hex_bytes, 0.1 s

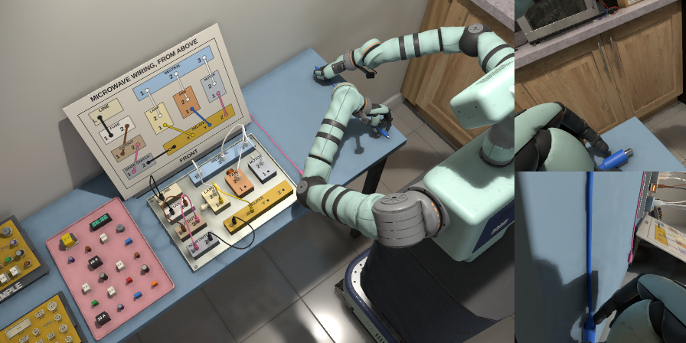R 130 1278 1065, -44 64 62, -81 0 -58, 13, tips 12 21 104, 13 57 105, 5 37 62. L 307 1270 815, 25 91 -34, -81 0 -58, 12, tips 13 -22 105, 12 -56 106, 6 -37 62. Base. Camera 1289, -6 88 47, 100 6 0

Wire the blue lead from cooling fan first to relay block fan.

800800800800800800DBE7FF81A8008017F4803800800800800800800800800800DA8800800800800800800800800800800800800
